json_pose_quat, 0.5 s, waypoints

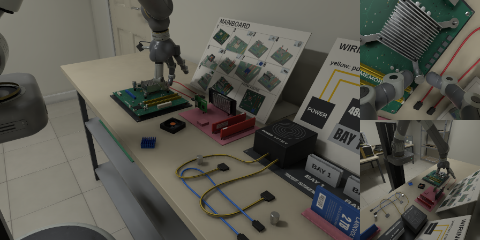R 602 128 60, 14 9 -99, 81 56 17, 19, tips 0 -23 175, 30 106 171, 0 19 177, -30 107 171. Camera 143 -760 434, 44 76 -47, 86 -51 -2
{"arm": {"position": [0.602, 0.128, 0.060], "rotation": [0.041, 0.464, 0.882, 0.073], "gripper": 0.019, "thumb": [0.000, -0.023, 0.175], "index": [0.030, 0.106, 0.171], "middle": [0.000, 0.019, 0.177], "ring": [-0.030, 0.107, 0.171]}}

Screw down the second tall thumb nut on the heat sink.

{"arm": {"position": [0.603, 0.127, 0.060], "rotation": [0.002, 0.034, 0.996, 0.083], "gripper": 0.013, "thumb": [0.000, -0.020, 0.176], "index": [0.030, 0.125, 0.157], "middle": [0.000, 0.016, 0.178], "ring": [-0.030, 0.125, 0.156]}}
